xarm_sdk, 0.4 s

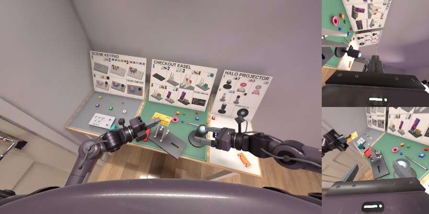R 361 -193 214, 43 75 -51, 63 -65 -42, 104. L 407 13 254, 50 -86 -9, 17 0 98, 0. Base. Head 0 54. Camera 126 -1 754, 58 0 -81, 0 -100 0
right.set_servo_cartesian([360.6, -193.3, 214.0, -140.4, -48.9, 12.4])
right.set_gripper_position(801)
left.set_servo_cartesian([406.6, 13.4, 253.6, 95.1, 8.6, 31.0])
left.set_gripper_position(0)
base.move(0.0, 0.0, 0.0)
head.move(0.1, 54.3)

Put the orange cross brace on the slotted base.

right.set_servo_cartesian([383.6, -270.7, 214.3, -135.5, -23.0, -3.0])
right.set_gripper_position(693)
left.set_servo_cartesian([406.4, 13.0, 253.8, 95.1, 8.6, 31.0])
left.set_gripper_position(3)
